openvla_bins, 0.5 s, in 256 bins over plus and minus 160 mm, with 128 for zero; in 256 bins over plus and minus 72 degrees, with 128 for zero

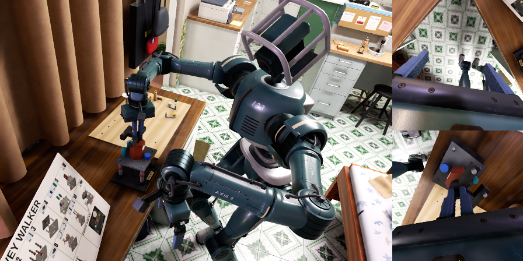R -221 5 1064, -14 77 62, -86 21 -46, 10. L -69 238 720, -15 77 62, -37 -62 69, 110. Base. Camera 930, 15 -77 -62

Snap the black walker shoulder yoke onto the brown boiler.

126 138 136 128 128 128 0 128 128 128 128 128 128 255 128 128 128
